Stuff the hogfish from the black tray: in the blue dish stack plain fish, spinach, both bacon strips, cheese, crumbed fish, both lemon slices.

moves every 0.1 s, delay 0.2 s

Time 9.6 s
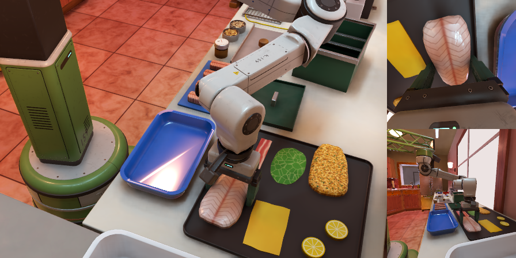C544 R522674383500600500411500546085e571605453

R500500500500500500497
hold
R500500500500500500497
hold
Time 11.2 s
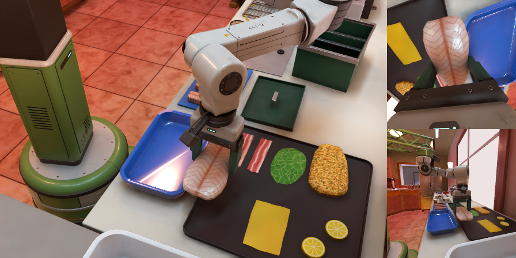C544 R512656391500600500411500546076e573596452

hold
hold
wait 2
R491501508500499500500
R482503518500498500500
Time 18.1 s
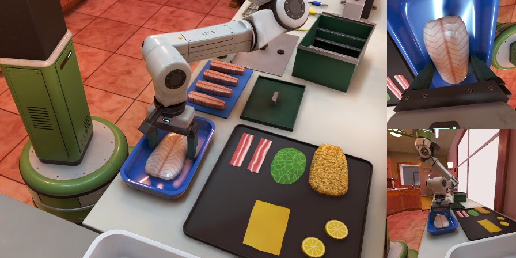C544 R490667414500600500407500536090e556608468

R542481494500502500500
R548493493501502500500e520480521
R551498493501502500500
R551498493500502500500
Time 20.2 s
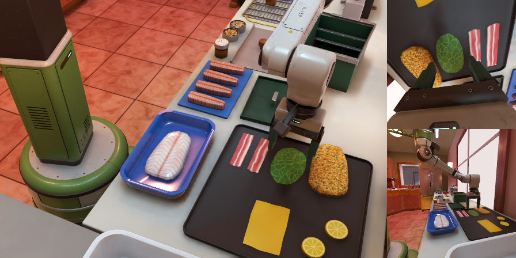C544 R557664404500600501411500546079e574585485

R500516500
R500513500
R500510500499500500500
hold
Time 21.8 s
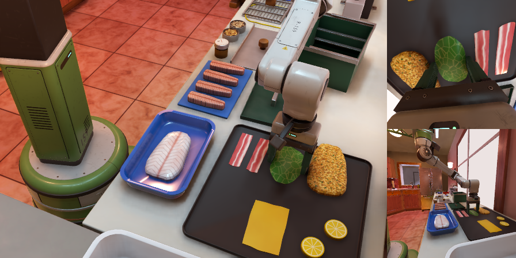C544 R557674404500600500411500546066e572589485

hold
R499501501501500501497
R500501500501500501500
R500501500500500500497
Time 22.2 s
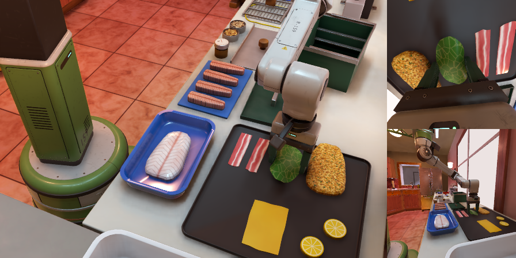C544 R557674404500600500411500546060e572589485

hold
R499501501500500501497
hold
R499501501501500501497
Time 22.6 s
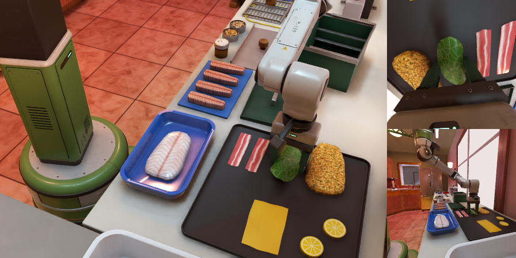C544 R557674404500600499411501546054e572589485

hold
R499501500500500500497
hold
R499501501500500500497
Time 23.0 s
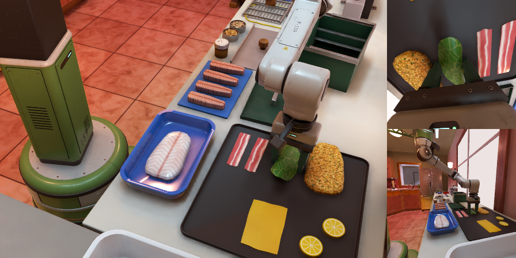C544 R557674404500600500411500546048e572589485

hold
R499501501501500501497
hold
R500501500500500501497
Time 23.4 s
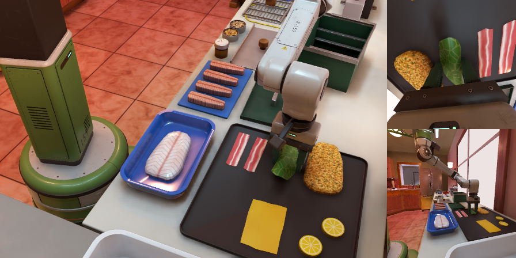C544 R557674404500600500411500546043e572589485

hold
R500501500500500500497
hold
R499501501501500500497
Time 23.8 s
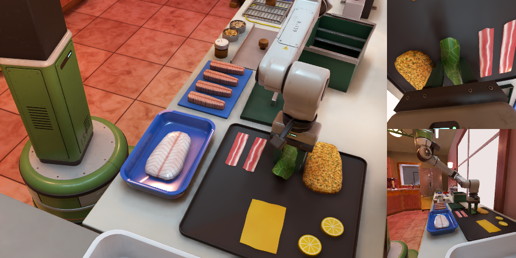C544 R557674404500600500411500546036e572589485

hold
R499501500500500501497
hold
R500501500500500500497
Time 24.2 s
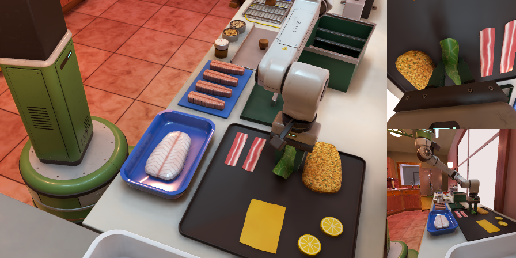C544 R557674404500600500411500546030e572589485

hold
R499501501500500500497
hold
R499501501501500501497
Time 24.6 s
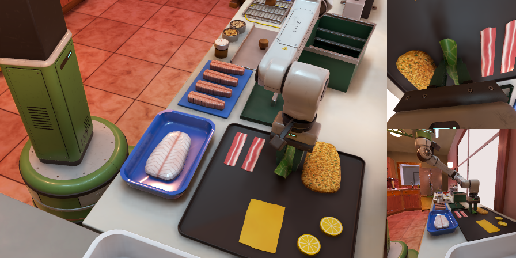C544 R557674404500600500411501546025e572589485

hold
R500501500500500500497
hold
R500501500500500500497
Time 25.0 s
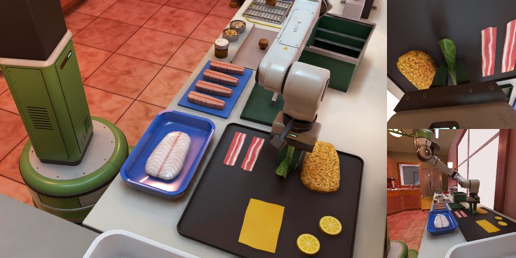C544 R557674404500600500411500546019e572589485

hold
R499501501500500500497
hold
R499501500501500501497
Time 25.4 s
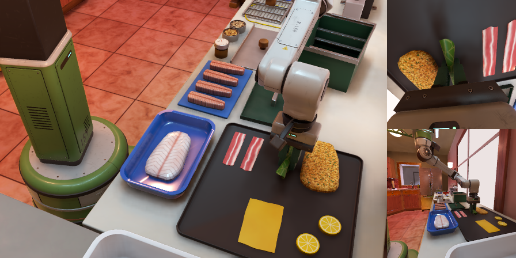C544 R557674404500600500411501546013e572589485

hold
R500501500500500500497
R500501501
R500495501
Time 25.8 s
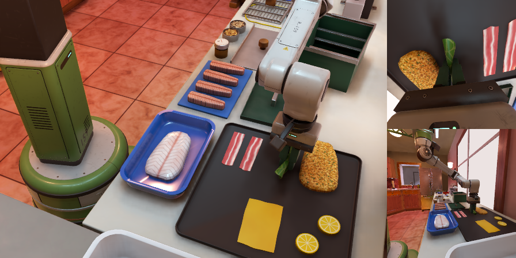C544 R557674404500600500411500546007e572589484

R500486501
R495475500
R485467500
R476469502e503493501
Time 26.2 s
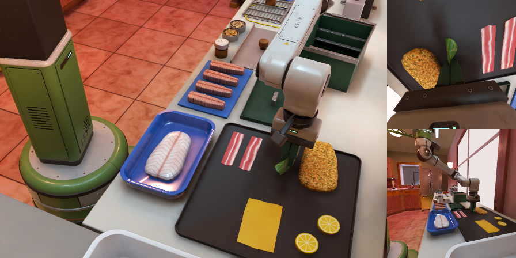C544 R556668404500600500411500546007e574586485

R470479503
R474489502
R485494501
R494497501
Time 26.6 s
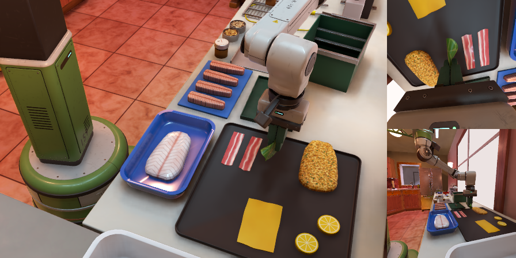C544 R545658405500600500411500546007e574585485

hold
hold
hold
R489500501
R476500502500499500500
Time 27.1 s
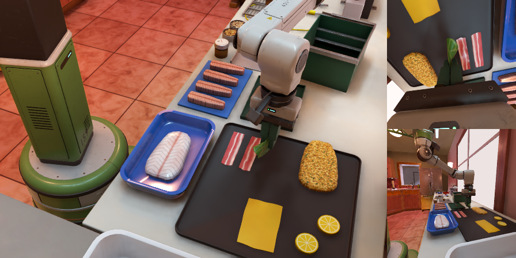C544 R544657405500600500411500546007e574585484

R463500503500498500500
R455500503500498500500
R450500504500498500500
R450500505500497500500
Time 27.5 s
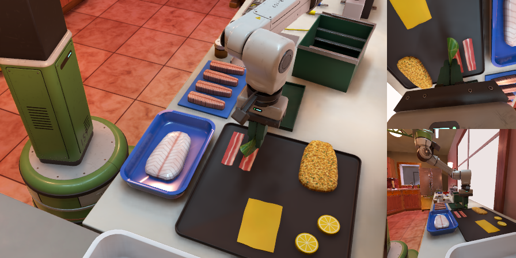C544 R532657406500600500410500544007e572589480

R450500504500497500500e484522481
R450500504500497500500
R451500504
R452502504500498500500
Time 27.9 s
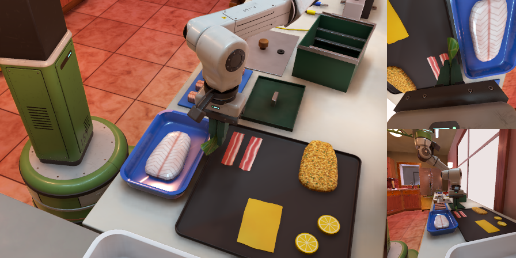C544 R510658408500600500409500541007e565598472

R459511504500497500500
R468520503
R482522502500499501500
R493518501500499501500
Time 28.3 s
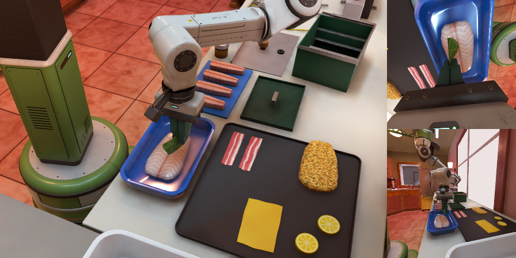C544 R491661410500600500407500537007e557605463

R499511500500499500500
R500506500
hold
hold
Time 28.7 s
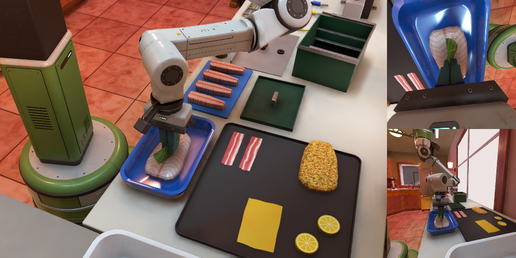C544 R488668410500600500407500536007e555608463

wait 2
R500500500500500500540
R500500500500500500540
R500500500500500500540
R500500500500500500540
R500500500500500500540
R500500500500500500540
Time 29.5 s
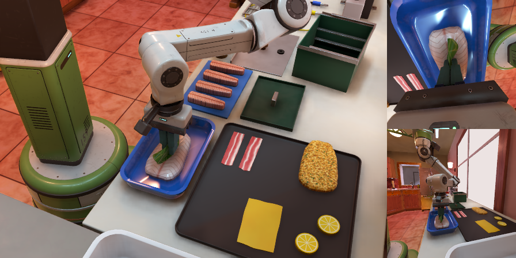C544 R488668410500600500407500536008e555608464

R500499500500500500540
R500499500500500500540
R500500500500500500534
hold
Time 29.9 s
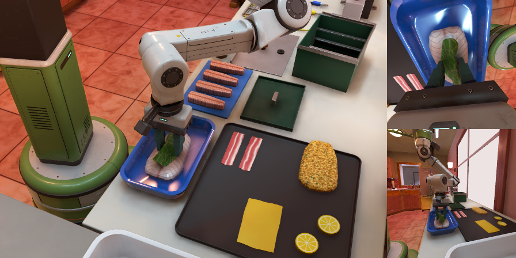C544 R488668410500600500407500536044e555608464

hold
hold
hold
hold
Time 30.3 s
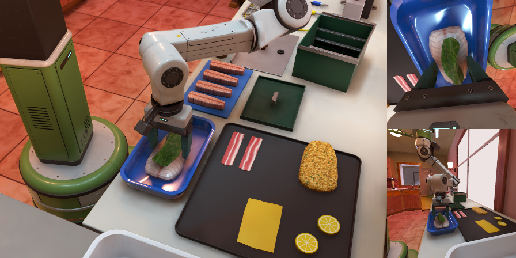C544 R488668410500600500407500536074e555608464

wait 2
R500492500
R499485500500500500476
R496482501e499500497
R494483503
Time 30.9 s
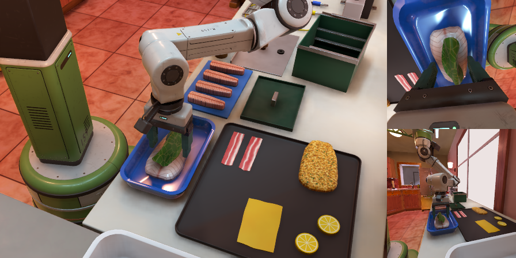C544 R488665410500600500407500536074e555607463

R495488502
hold
hold
hold
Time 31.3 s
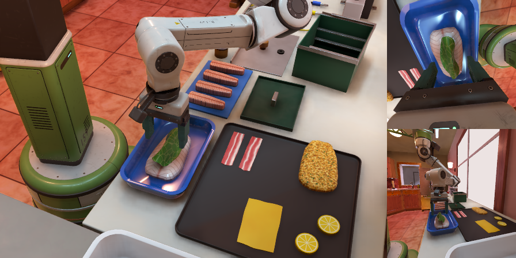C544 R486660411500600500407500536074e555607462

hold
R500500500500500500460
R500500500500500500460
R500500500500500500460
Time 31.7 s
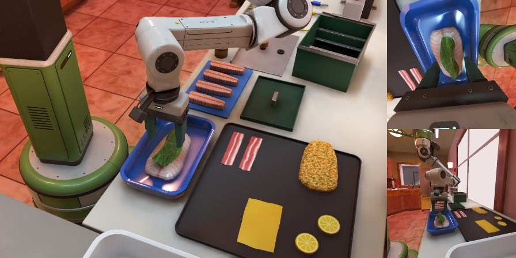C544 R486660411500600500407500536051e555607462

R500500500500500500460
R500500500500500500467
hold
hold
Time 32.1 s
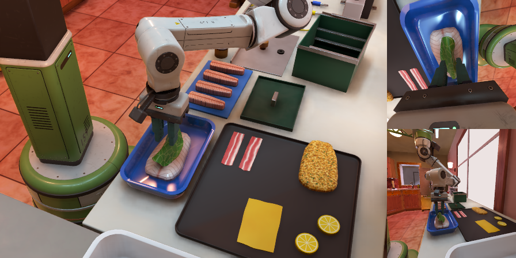C544 R486660411500600500407500536015e555607462

hold
R499500500
R499504501
R499508501
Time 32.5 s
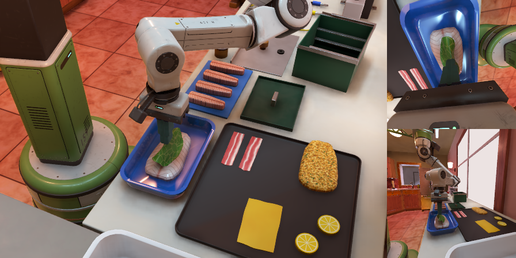C544 R486660411500600500407500536000e555607462

R501508499
R504505498
R506503498
R507503498
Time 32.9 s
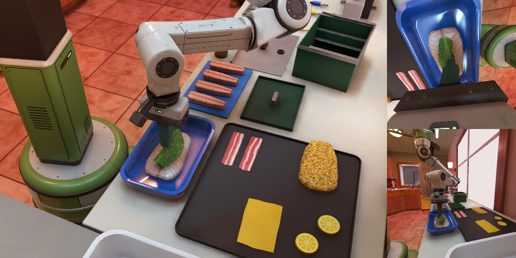C544 R487663411500600500407500536000e555607463

R506503498
R504504498
R501505499
R499506500
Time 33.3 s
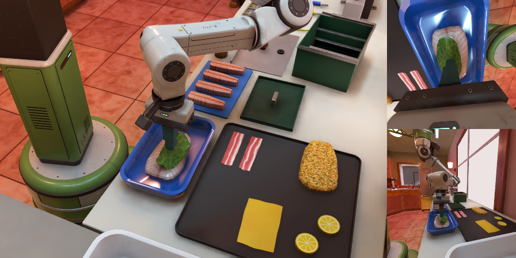C544 R489665410499600500407499536000e556607464

R496506501
R494505502
R493504503
R494503503
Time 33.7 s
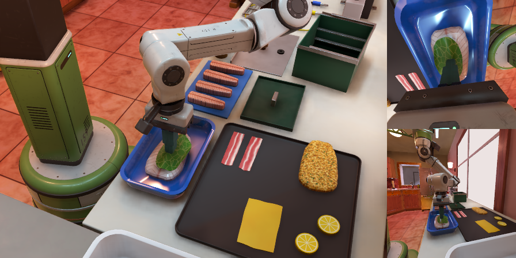C544 R488667410500600500407500536000e555608463

hold
R499500500
hold
hold
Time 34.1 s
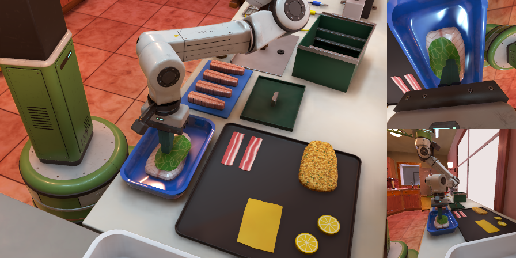C544 R486668411500600500407500536000e554609463

R504487501
R511476502500500500536
R526478504
R541485507e524482528
R550491509
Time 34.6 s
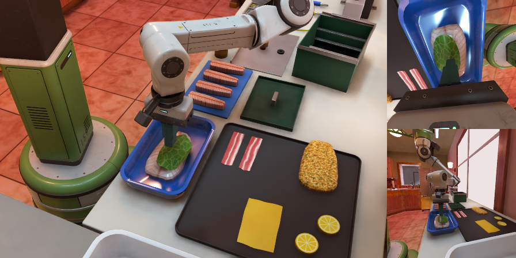C544 R492661412500600500407500536000e558604466

R552496510500499500500
R551498510
R549501509
R538509507
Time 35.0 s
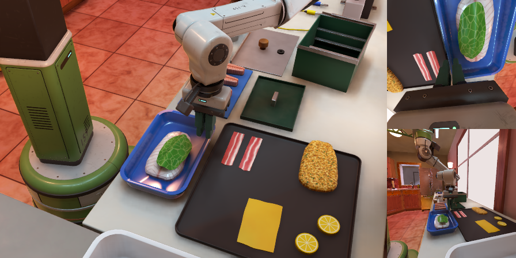C544 R514659416499600500406500535020e569595482

R524515504
R511512502
R503506500
R500502500
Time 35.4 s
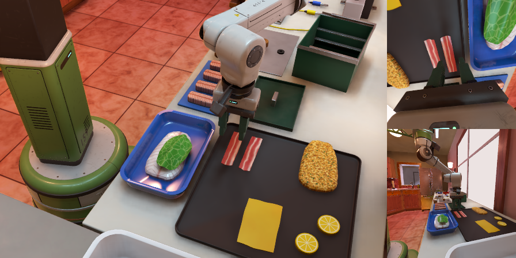C544 R526663418499600500406499535036e571592489

hold
R500500500
hold
R499501500
R500508500
R501516500
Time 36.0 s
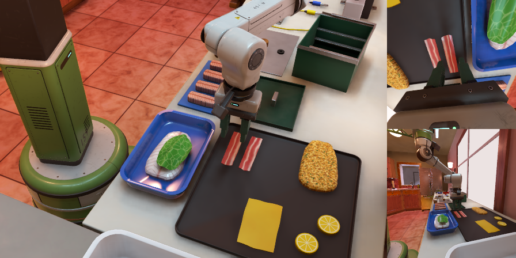C544 R526664418500600500406500535036e571592489

R502518500
R501516500
R500513500
R500510500
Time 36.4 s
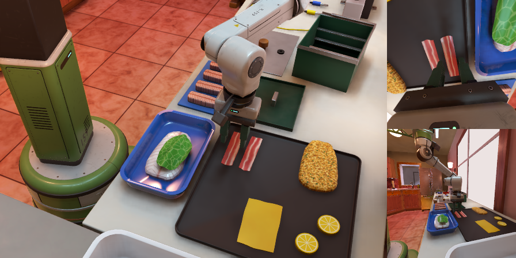C544 R526670418500600500406500535036e569595490

hold
R500501500500499500500
hold
R500500500500500500474
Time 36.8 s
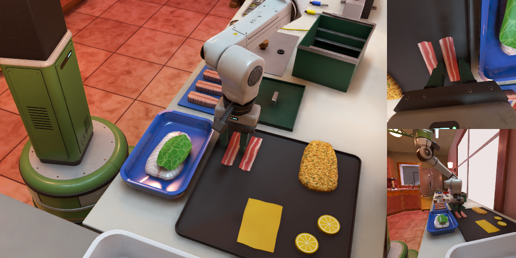C544 R526674418500600500406500535036e569596490

hold
hold
hold
hold
hold
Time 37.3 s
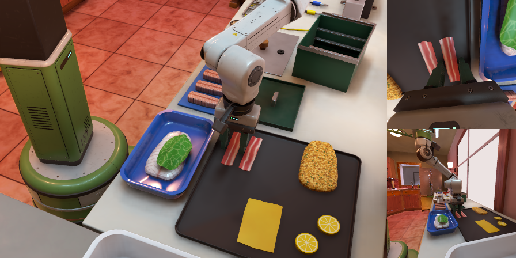C544 R526674418499600500406499535029e569596490

hold
hold
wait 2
R499494500
R500484500e502497501
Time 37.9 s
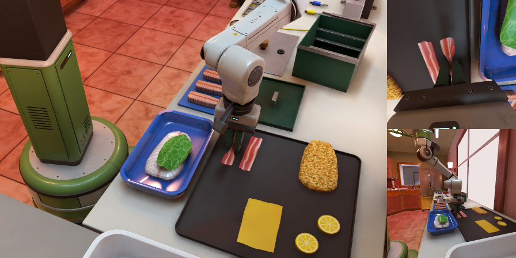C544 R526674418500600500406499535010e569596490

R495475499
R485467497
R476470495
R470480494
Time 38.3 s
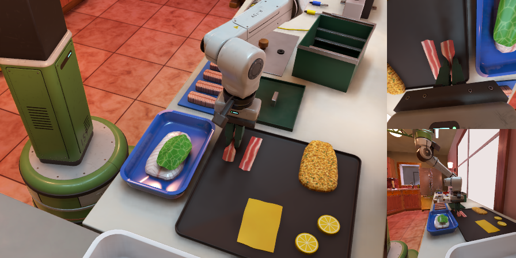C544 R525666418500600500406500535010e570594488

R474489495
R485494497
R495496499
hold
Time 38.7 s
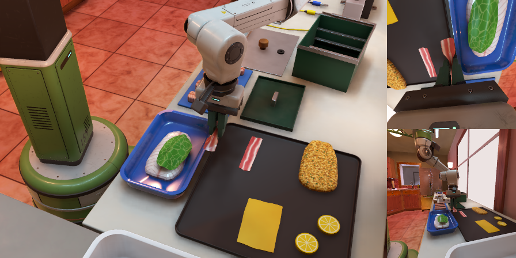C544 R514658415500600500406500535010e568595481

hold
hold
R498500500
R488501498
